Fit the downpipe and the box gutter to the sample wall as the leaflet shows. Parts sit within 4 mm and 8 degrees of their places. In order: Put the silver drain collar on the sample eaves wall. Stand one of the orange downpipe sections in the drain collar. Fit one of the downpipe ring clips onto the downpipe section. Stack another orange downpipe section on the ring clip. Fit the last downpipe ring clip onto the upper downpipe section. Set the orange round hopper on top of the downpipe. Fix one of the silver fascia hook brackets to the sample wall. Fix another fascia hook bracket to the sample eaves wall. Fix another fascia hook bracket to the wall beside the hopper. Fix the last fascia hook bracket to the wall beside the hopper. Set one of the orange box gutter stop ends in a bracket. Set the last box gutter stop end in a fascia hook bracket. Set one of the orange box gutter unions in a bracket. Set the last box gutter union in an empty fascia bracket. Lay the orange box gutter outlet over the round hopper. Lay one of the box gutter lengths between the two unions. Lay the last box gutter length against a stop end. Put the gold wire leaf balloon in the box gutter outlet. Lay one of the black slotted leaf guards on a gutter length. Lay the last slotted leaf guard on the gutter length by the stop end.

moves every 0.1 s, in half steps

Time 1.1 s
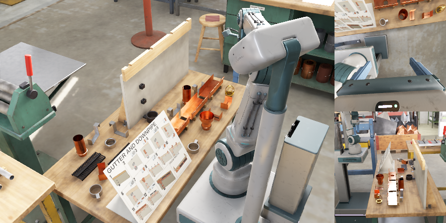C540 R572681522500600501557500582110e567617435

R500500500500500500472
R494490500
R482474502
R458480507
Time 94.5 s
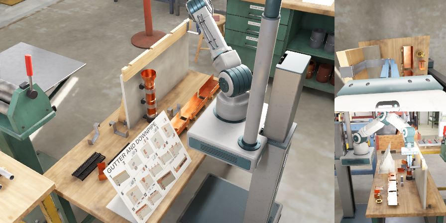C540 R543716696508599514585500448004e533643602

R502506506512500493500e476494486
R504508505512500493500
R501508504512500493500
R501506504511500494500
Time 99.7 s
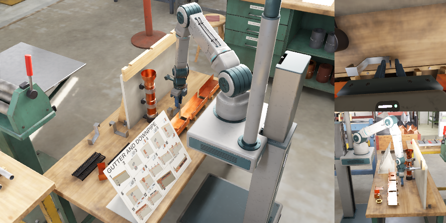C540 R508796623495600505553499585026e522651601

R500528500
R500516500
hold
hold
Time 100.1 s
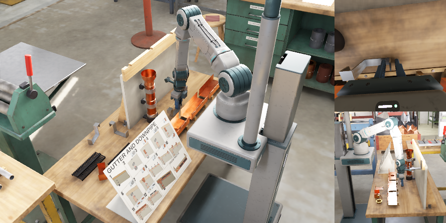C540 R508799623494600505553499585026e522655603

R500498500500500500474
hold
hold
hold
R500498500
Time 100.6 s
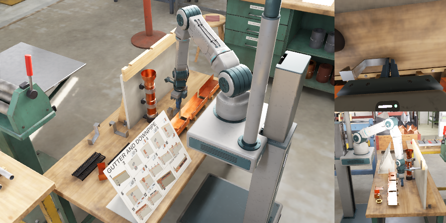C540 R508799623495600505553499585003e522655603

R500490500
R500478500
R502466499
R502458499
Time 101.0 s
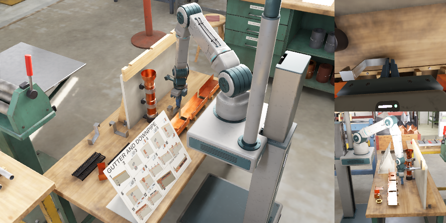C540 R509794623495600505553499585003e523652601

R500462500
R498470501
R500484500
hold
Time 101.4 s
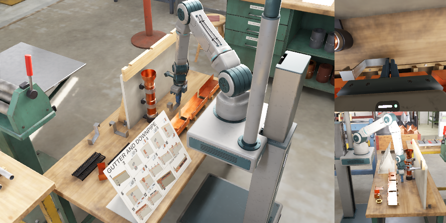C540 R508789623495600505553499585003e523646599

R502500499
hold
hold
hold
R501478502
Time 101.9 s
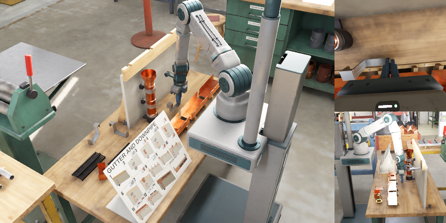C540 R509789623495600505553499585003e523646599

R503456503500504500500
R508430505500514500500
R516418509498524501500e506434453
R520408514498536501500e505432445
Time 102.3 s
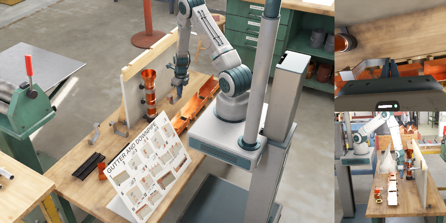C540 R511775624495600505563499578003e525637593

R526408518500546500500e505436443
R529412521500550500500
R529416526500552500500
R529418528500552500500
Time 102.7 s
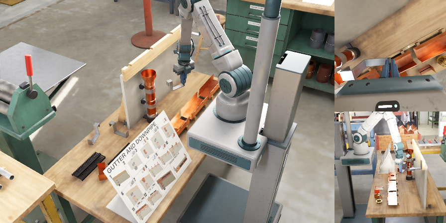C540 R516757628496600507586500551003e526624582

R526416529499552498500
R524416530499552498500
R522416530500552500500
R522418530500552500500
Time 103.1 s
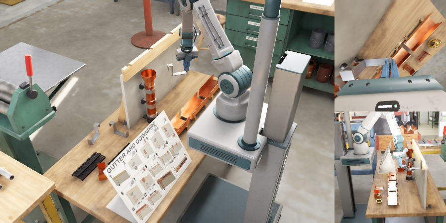C540 R521740634499600508598500517003e525618572

R521416533500552500500
R517416534500552500500
R513418536500552500500
R511418536500552500500
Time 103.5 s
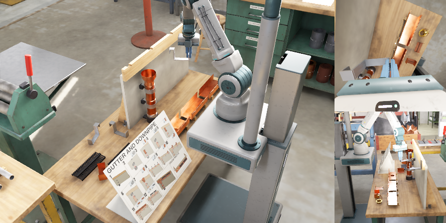C540 R525724641502600508598500481003e525614565

R508418540500550500500
R504414545501546502500
R498416552501542502500
R486440556500530500500
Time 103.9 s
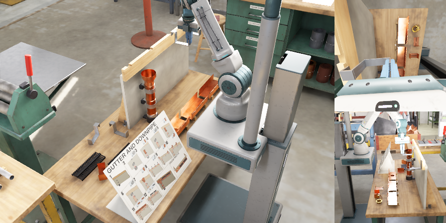C540 R525707650503600507587501452003e524614564

R477472553500516500500
R474502539500506500500
R480514522
R489514506
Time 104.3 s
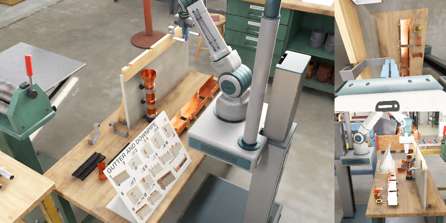C540 R521707657504600506585500448003e521619570

R496506501
hold
R502498499
hold
hold
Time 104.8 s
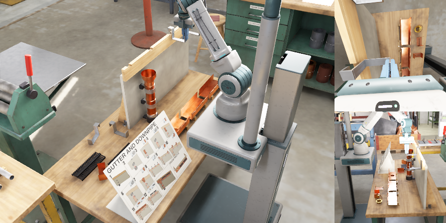C540 R521707657504600507585500448003e521620570

hold
R500500500
R496502501499500503500
R494506502
R494508502497500503500
R494508500497500503500
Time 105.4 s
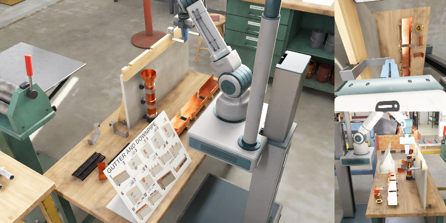C540 R520708657503600506585501448003e520620571

R496508499497500503500
R496508499497500503500
R497508499495500504500
R497508499495500504500
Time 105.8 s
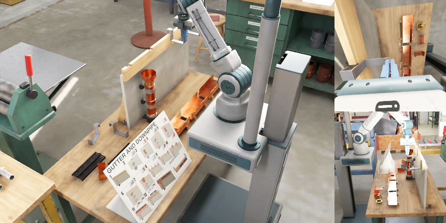C540 R519710657501600503585501448003e521621573

R499508498495502504500
R499508498495500504500
R499508496495500504500
R499510496495500504500
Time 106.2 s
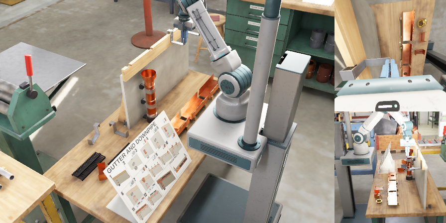C540 R519712657499600499585501448003e521623575

R497510497495500504500
R497508499495500504500
R499508498
R499506498499500503500
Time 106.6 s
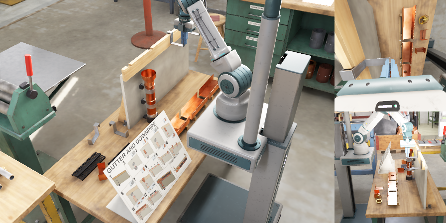C540 R518714656496600496585501448003e522624577

R499506498
R501506502
hold
R501504504502500499500
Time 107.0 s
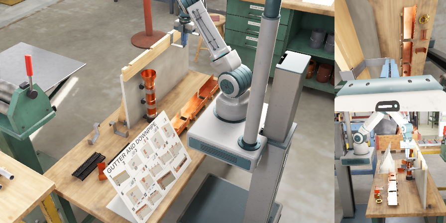C540 R518716656496600495585501448003e522624578

R503504503505500496500e487504494
R504506505511500494500
R504508505512502493500
R504508505512502493500
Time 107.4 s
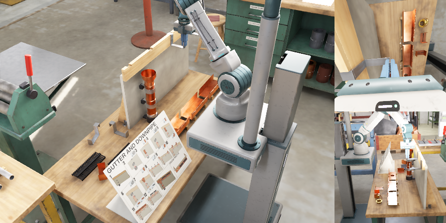C540 R519717657499600501585501448003e519624576

R504508505512500493500
R501506504509500495500
hold
hold
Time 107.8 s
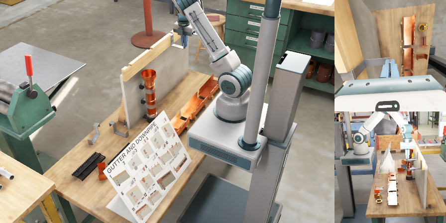C540 R519718658503600507585502447003e517624573

hold
R500502500499500498514
hold
hold
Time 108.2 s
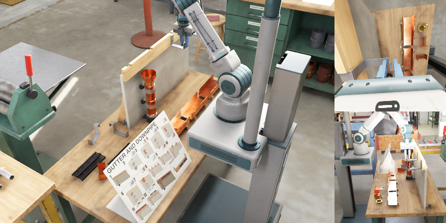C540 R519718658503600507585501448017e517624573

hold
R499490498
R499472498501500502500
R497448497
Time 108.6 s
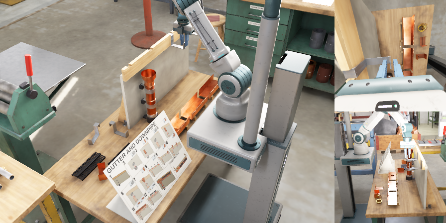C540 R519715657503600508585502448017e518623573

R501430496
R505422483
R512418462
R510436435502500499509
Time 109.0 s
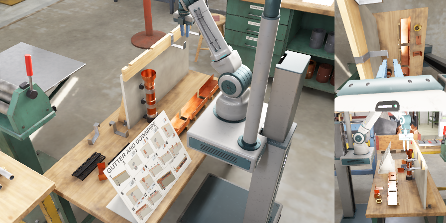C540 R520701654502600508585502447017e522616566

R500470408
R486508397503498497500
R475532396
R466544402503498497500e505478432
